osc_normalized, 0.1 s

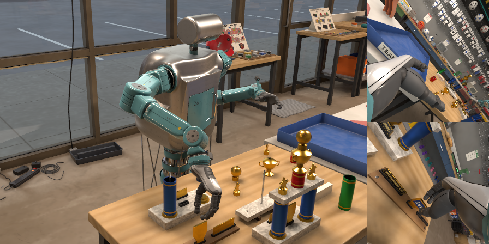R 582 -609 103, -9 -36 -93, 97 -24 0, 22, tips 15 28 124, 21 65 125, 4 65 125. L 322 328 150, 25 -97 3, -96 -24 14, 96, tips 15 12 123, 21 -106 124, 4 -106 125. Base. Camera 1145 -1441 781, -57 74 -36, 79 61 1

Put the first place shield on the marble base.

[0.016, -0.028, -0.051, 0.000, 0.000, 0.000, 0.54, 0.000, 0.000, 0.000, 0.000, 0.000, 0.000, 0.000, 0.000, 0.000, 0.000, 0.000, 0.000, 0.000, 0.000, 0.000, -1.00, 0.000, 0.000, 0.000, 0.000, 0.000, 0.000, 0.000, 0.000, 0.000, 0.000, 0.000, 0.000]
